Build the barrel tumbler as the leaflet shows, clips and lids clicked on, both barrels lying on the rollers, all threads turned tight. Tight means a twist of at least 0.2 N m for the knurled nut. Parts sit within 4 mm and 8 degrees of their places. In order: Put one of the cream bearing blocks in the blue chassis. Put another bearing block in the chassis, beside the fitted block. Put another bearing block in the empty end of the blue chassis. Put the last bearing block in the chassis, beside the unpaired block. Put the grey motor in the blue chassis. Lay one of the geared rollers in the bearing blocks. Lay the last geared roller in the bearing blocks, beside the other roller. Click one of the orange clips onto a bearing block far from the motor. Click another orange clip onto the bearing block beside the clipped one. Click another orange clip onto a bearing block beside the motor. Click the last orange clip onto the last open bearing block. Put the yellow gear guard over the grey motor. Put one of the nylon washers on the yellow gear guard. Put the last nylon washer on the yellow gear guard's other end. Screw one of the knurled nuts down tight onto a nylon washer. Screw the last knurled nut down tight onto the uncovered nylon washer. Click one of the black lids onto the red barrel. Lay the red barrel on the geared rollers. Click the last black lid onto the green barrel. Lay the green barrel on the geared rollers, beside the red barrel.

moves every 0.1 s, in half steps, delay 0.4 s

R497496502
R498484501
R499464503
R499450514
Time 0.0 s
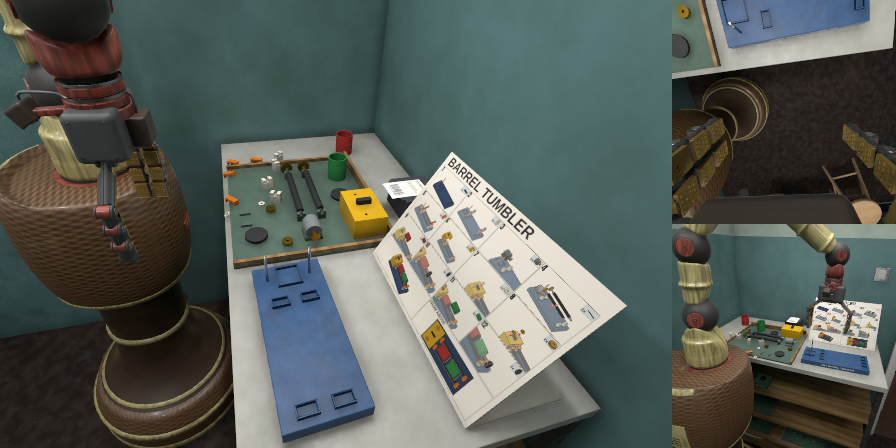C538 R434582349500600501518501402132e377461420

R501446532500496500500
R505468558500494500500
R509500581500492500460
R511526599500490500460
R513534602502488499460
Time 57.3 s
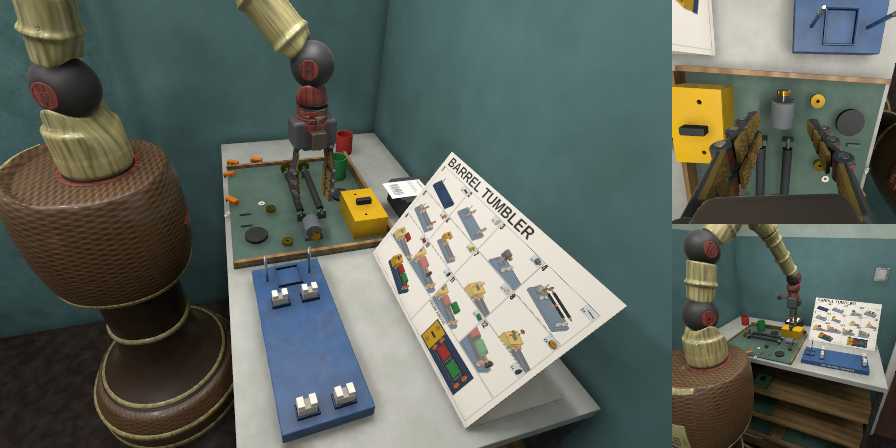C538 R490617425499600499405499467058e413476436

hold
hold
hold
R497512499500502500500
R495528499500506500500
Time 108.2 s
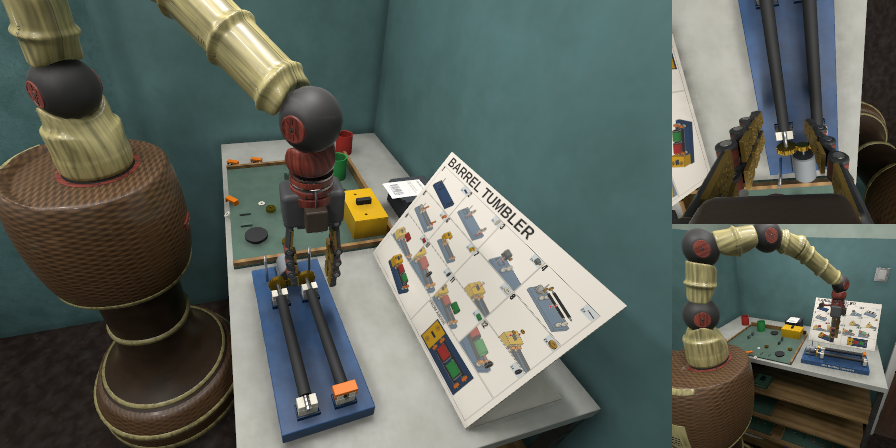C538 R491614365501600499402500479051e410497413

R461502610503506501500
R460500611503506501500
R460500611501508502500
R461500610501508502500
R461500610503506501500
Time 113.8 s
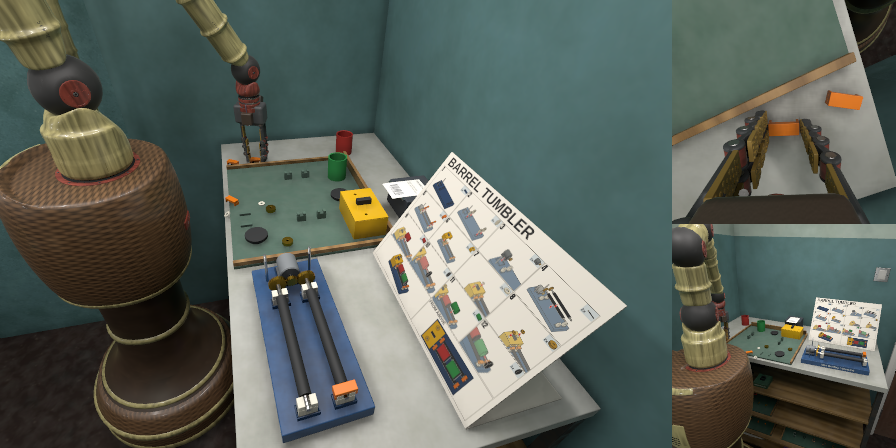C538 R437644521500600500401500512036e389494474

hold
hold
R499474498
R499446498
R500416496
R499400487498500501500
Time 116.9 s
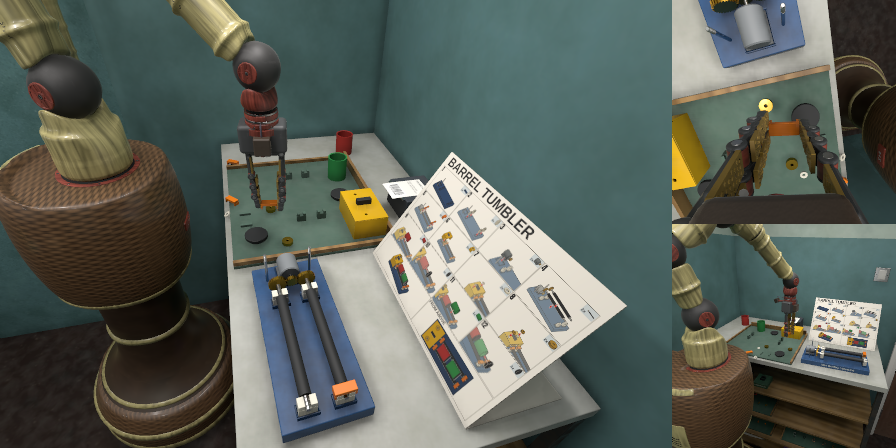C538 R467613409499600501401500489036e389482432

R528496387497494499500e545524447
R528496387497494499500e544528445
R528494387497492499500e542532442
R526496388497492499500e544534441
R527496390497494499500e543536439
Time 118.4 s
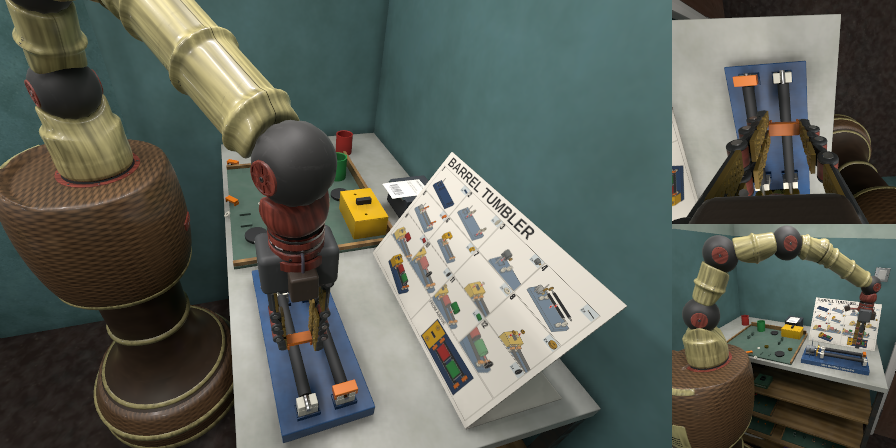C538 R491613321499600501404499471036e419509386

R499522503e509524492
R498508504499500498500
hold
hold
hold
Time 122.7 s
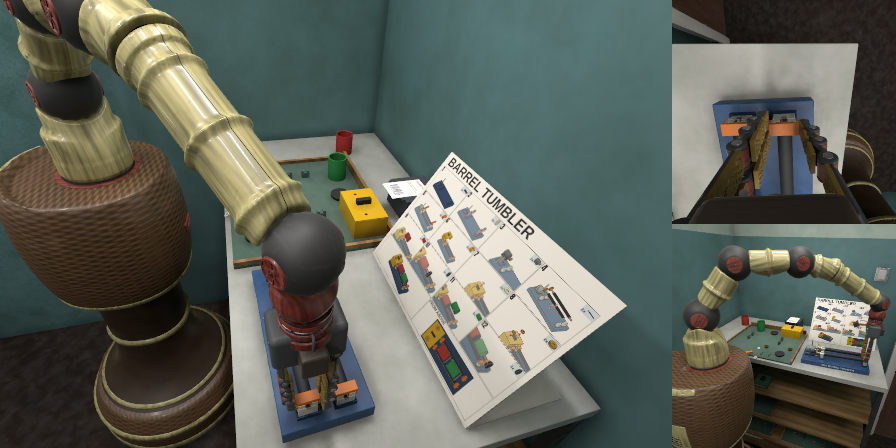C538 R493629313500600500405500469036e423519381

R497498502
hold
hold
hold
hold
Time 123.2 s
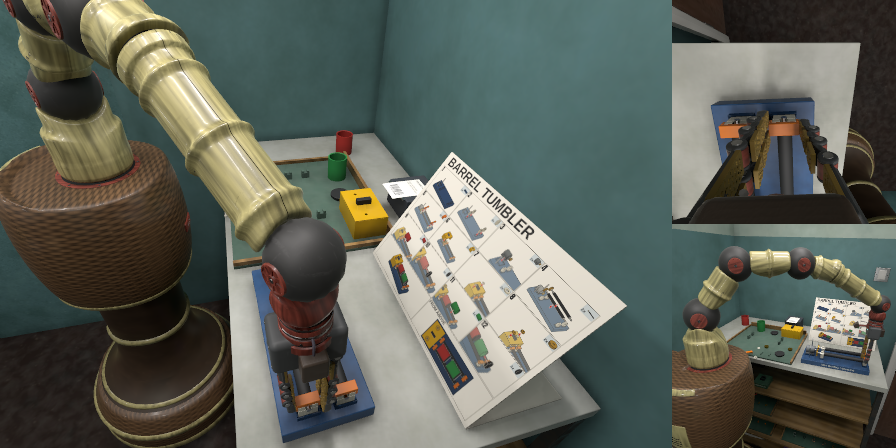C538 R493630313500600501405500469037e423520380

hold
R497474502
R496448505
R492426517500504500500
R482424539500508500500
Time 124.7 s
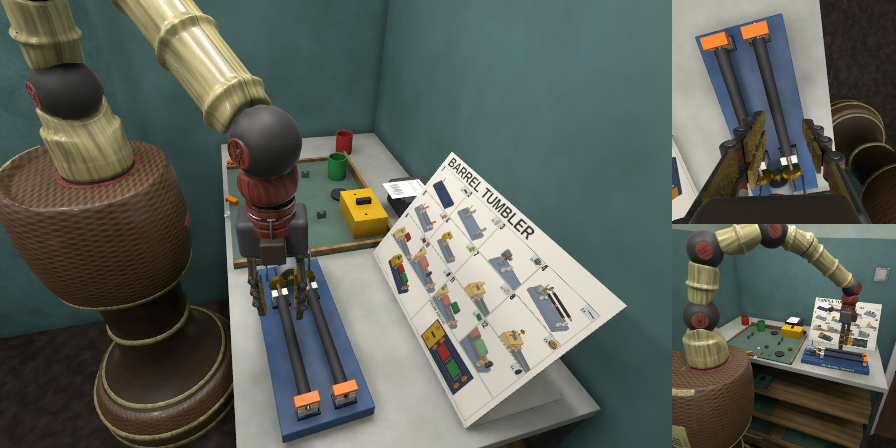C538 R478615348500600500400500491051e406493405

R453500608503518501500
R453500608503520501500
R451502609503520501500
R453500608503520501500
R451500609503518501500
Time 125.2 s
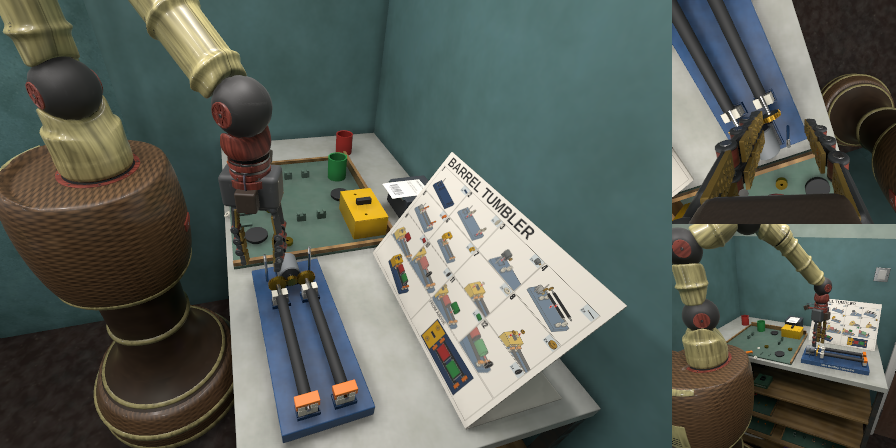C538 R466616376501600499400501509051e394484421

R453500608503518501500
R453500608503520501500
R453500608503520501500
R453500608503520501500
R453500608503518501500
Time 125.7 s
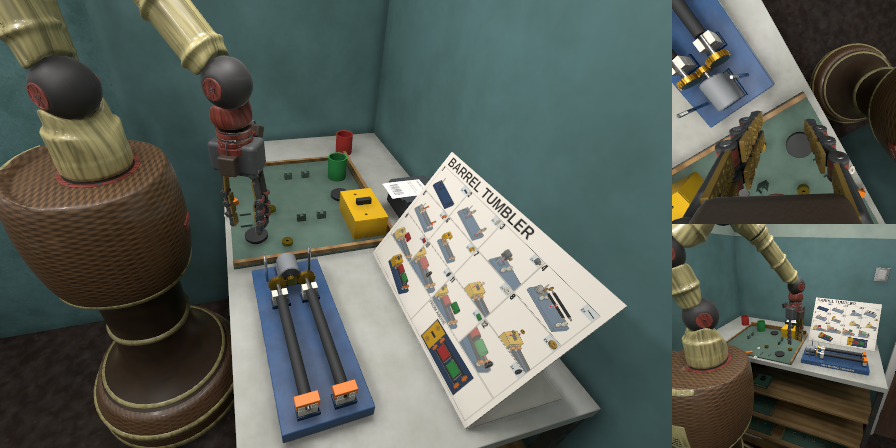C538 R455616402501600499403501525051e383479432

R456500609503518501500
R454502610504520500500
R453506608504520500500
R456512601505518501500
R464530580505514501500
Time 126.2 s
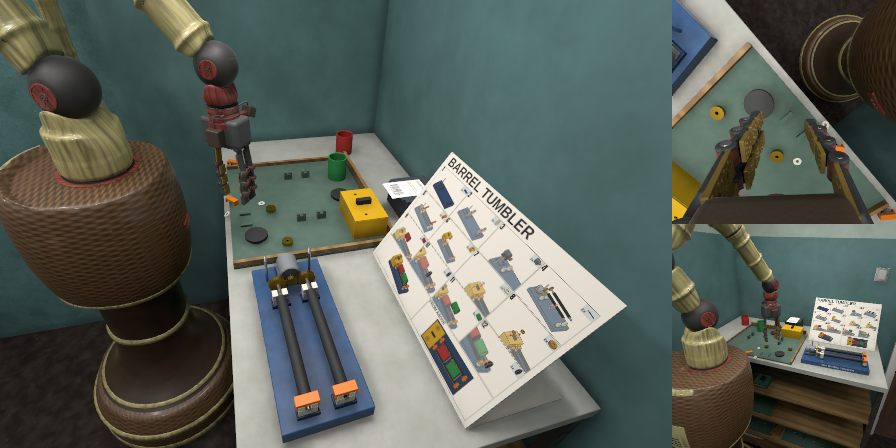C538 R442617433501600498410501543051e367476442

R476548557504510502500
R485552530504506502500
R496540512
R498522501
hold
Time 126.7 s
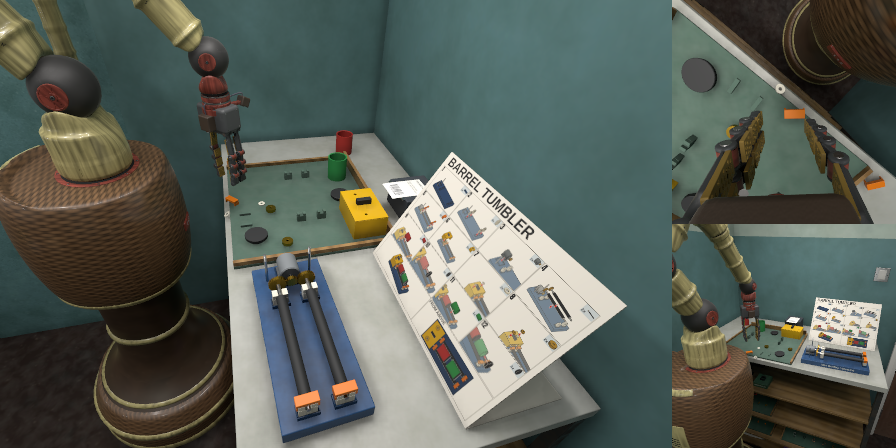C538 R432624456500600498417501555051e364477444

hold
Re468524494
hold
hold
hold
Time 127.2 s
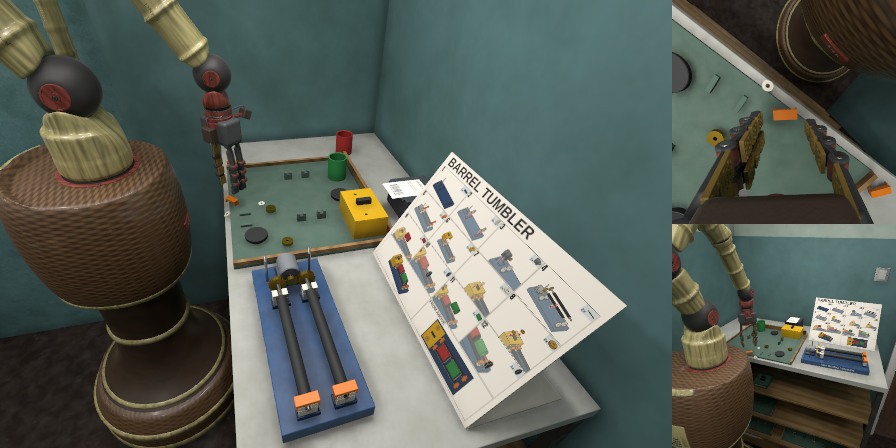C538 R432630458500600500417500556051e369479445

hold
hold
R498498497
R499498494
hold
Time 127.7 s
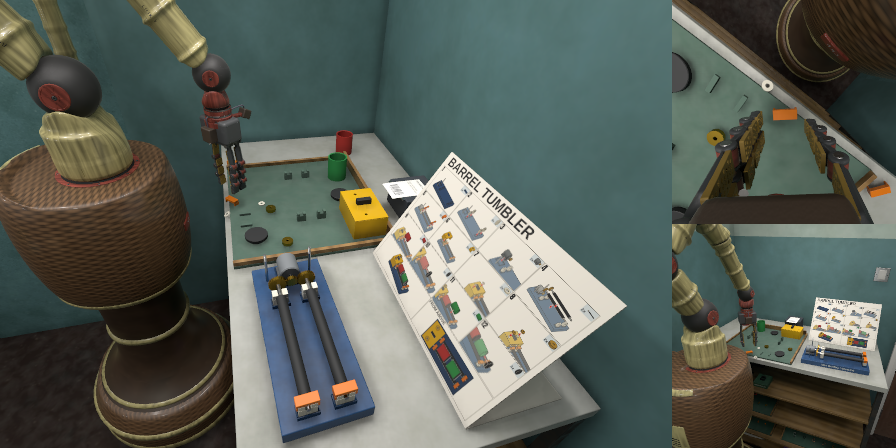C538 R432630458500600500417500556051e367480445

hold
hold
R497514499
R495530499
R493544500
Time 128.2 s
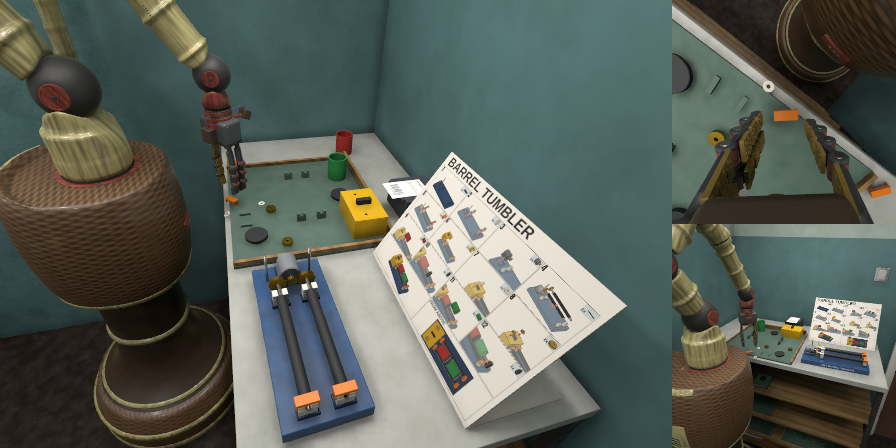C538 R432630457500600500417500556051e367480445

R496546500501498497500
R495538499
R496524498
R498510497500500500500
hold
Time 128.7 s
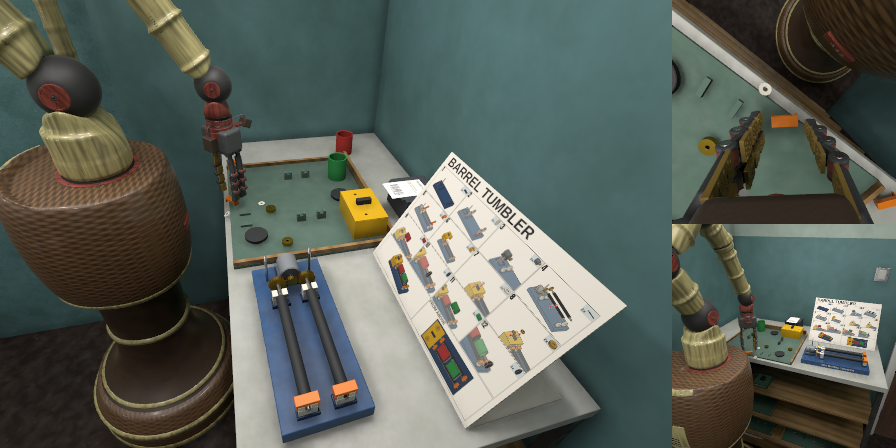C538 R431639458500600500417500556051e374483446

hold
R499496498500500500475
hold
hold
hold
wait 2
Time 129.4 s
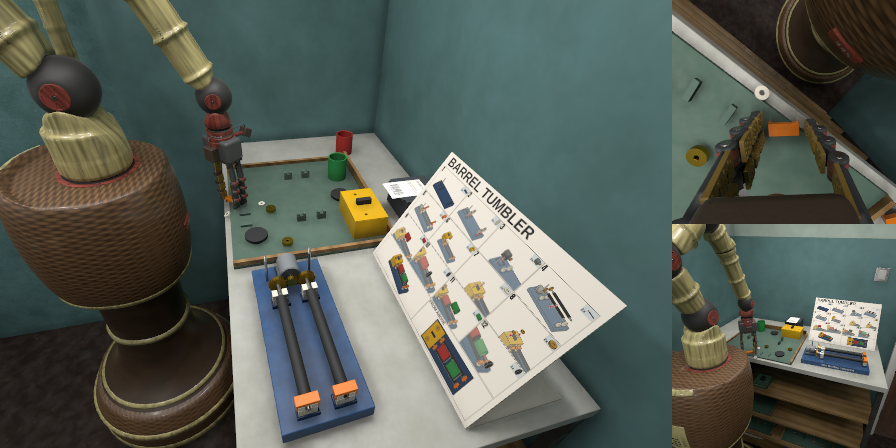C538 R431642457500600500417500556051e376485447

hold
hold
hold
hold
R499476498
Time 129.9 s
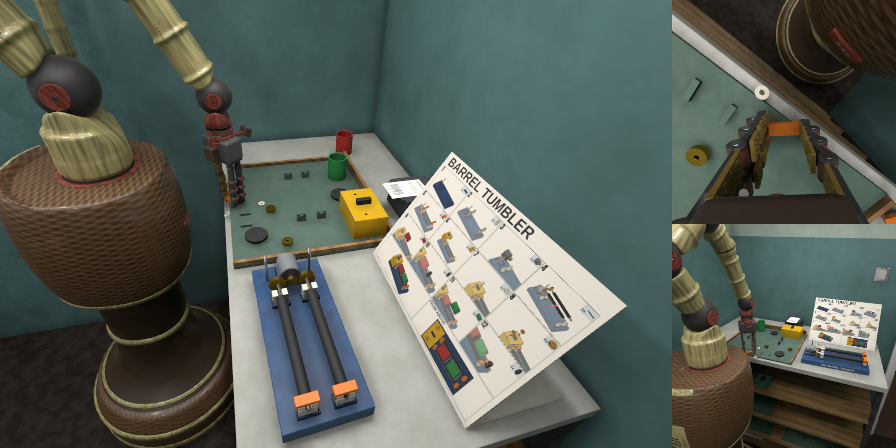C538 R431642457500600500417500556036e376485447

R499450498
R500420496
R504404488500498500500
R518402468500492500500
R535414446499484503500
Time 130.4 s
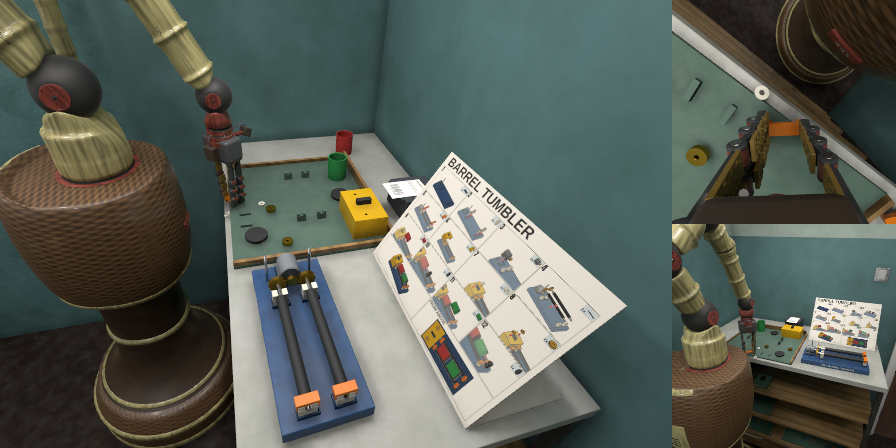C538 R432639457500600500417500556036e372483446

R550442425499478503500
R559468413498476501500
R561484404497474499500
R562490402496472500500
R561492400496472500500
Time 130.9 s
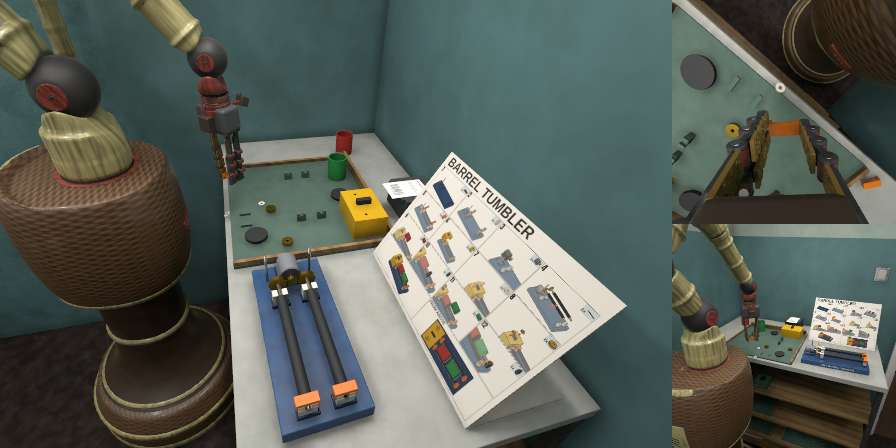C538 R436617450500600501413500549036e362476443

R562494402497472499500
R562494402497472499500
R562494402497472499500
R563492403496472498500
R561494404496472498500
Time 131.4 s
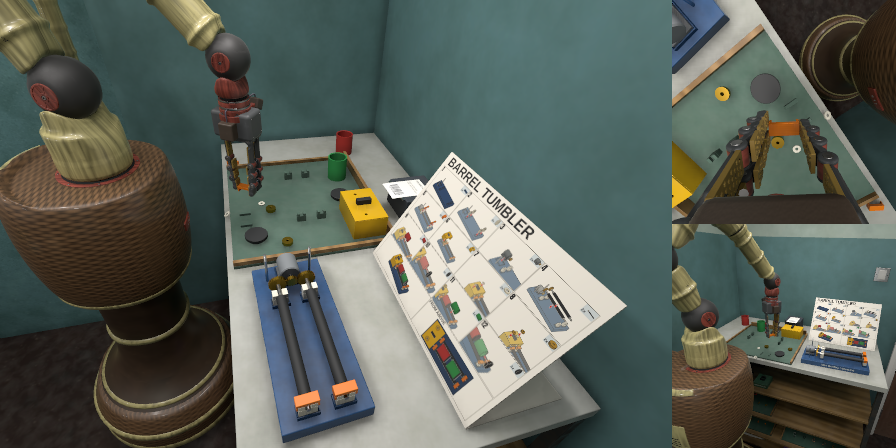C538 R453614426499600501404499527036e377476439

R561494404497472499500
R561494404499472498500
R563494403499472498500
R562494406497472499500
R560506410497472499500
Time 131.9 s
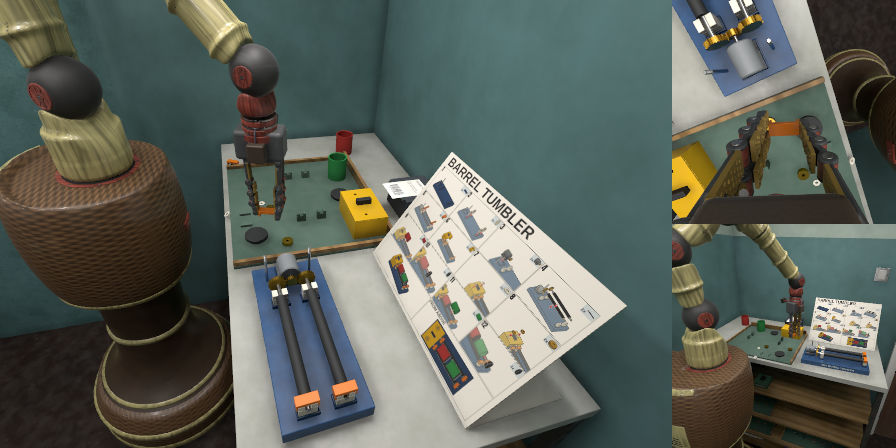C538 R469613401500600500400500502036e393480429

R553520418497474499500
R538542439499482498500
R522556463498490497500
R508556483498494497500
R501542495
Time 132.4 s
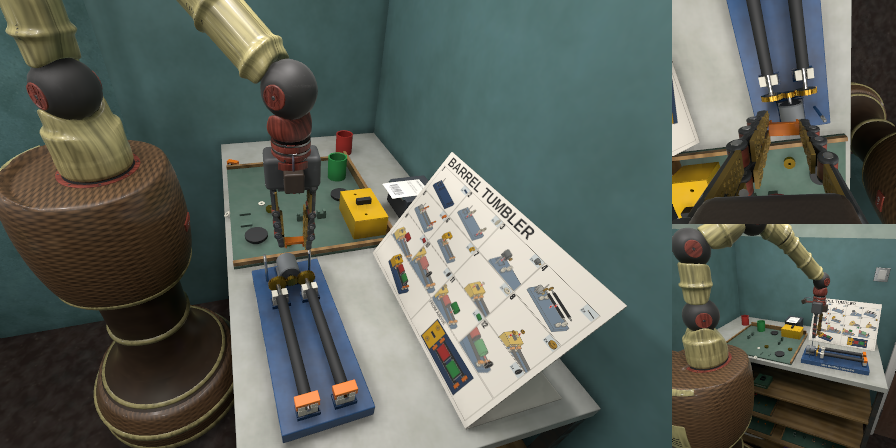C538 R486613377499600501403499477036e409489416

R497522499
R498506501
hold
R497498502
hold
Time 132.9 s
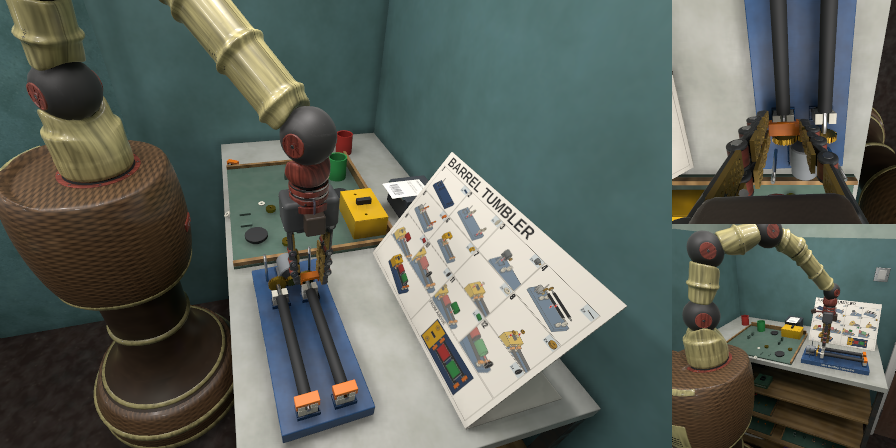C538 R491626369500600500405500470036e416496411

hold
R498496504
R496496505
hold
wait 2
R498504504
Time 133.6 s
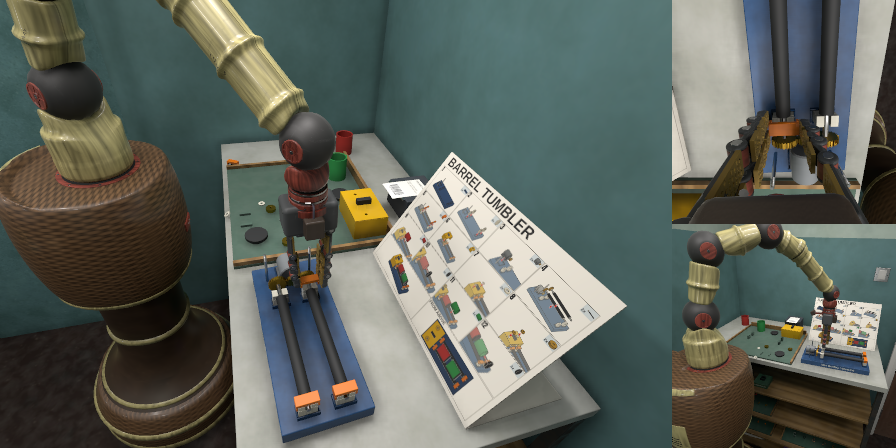C538 R491626370500600500405500470036e416496411

R498510504
R498512504
R498510501
R498510501
R497510502
hold
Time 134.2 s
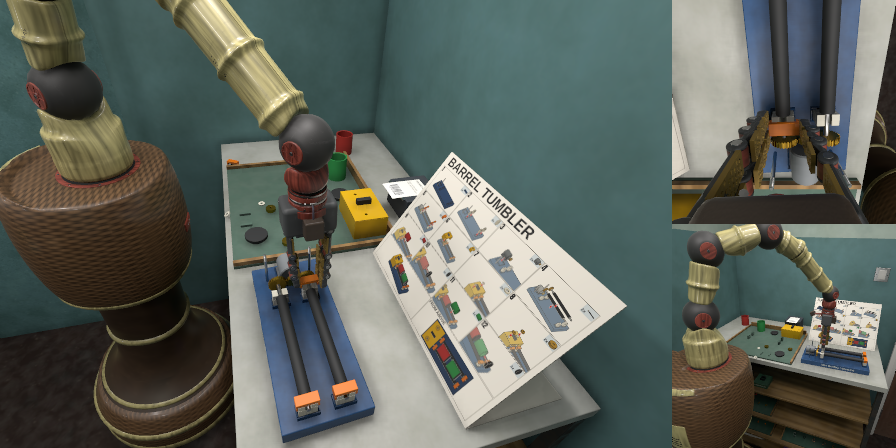C538 R490628370500600500405500470036e416497411

hold
R495506503
R495512503
R493518504
R491522505
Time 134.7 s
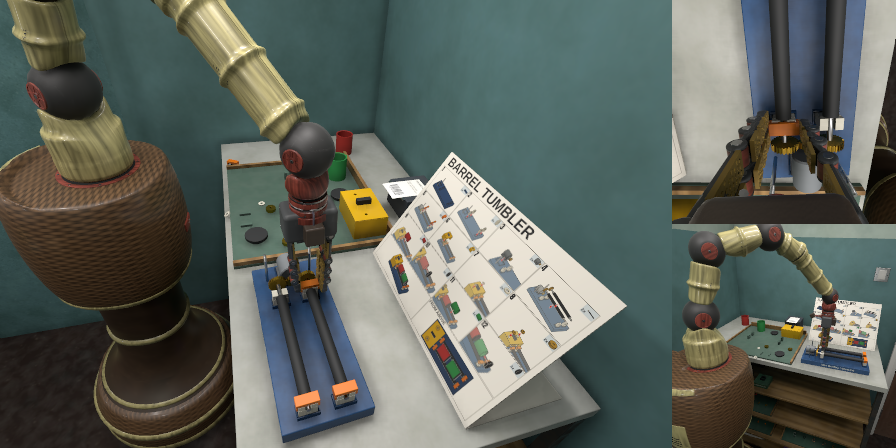C538 R491630370501600500405500470036e417498411

hold
R491522505
hold
hold
R493510504
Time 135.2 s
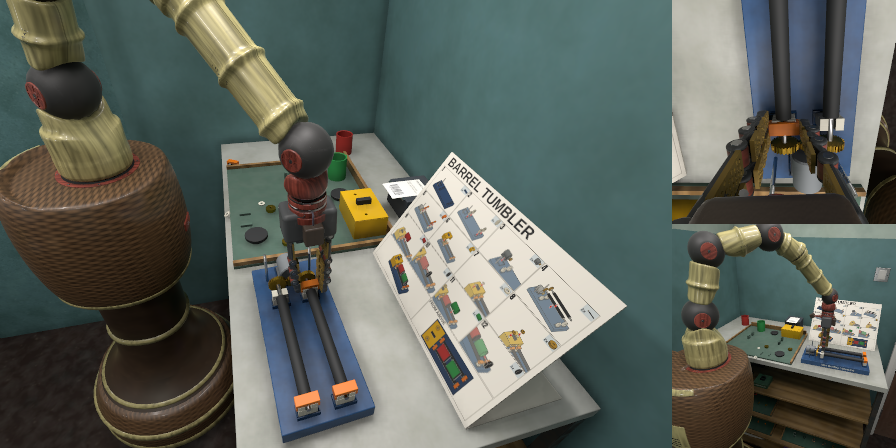C538 R491630370501600500405501470036e417498411

R496498505
R495490503
R495486503
R495484503
hold
hold
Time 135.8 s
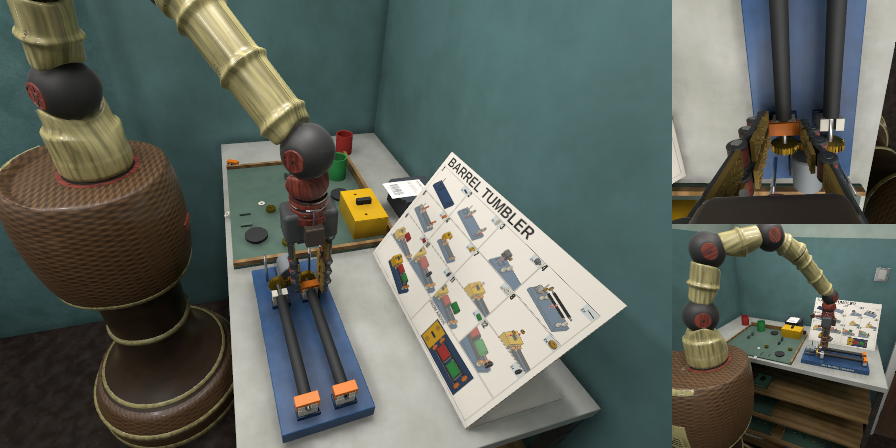C538 R491630370500600500405500470036e417498411

hold
R498502504
R498508504501500502510
R495506503501500502507
R495500503
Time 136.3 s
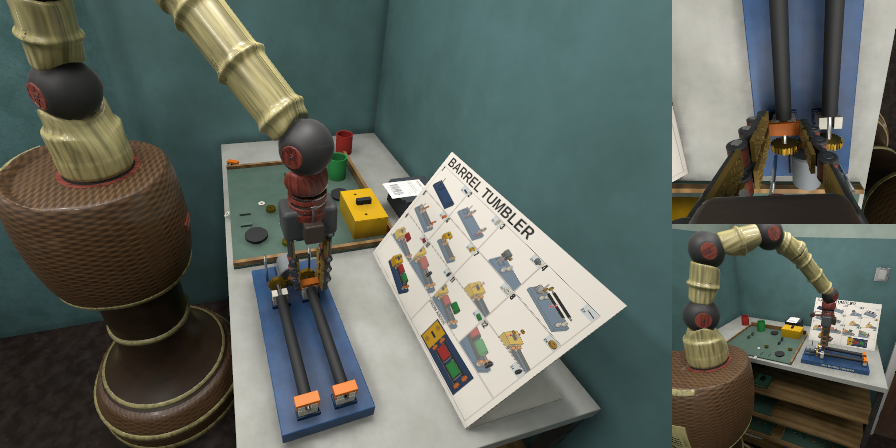C538 R491629370501600500405501470036e416497411

hold
hold
hold
hold
hold
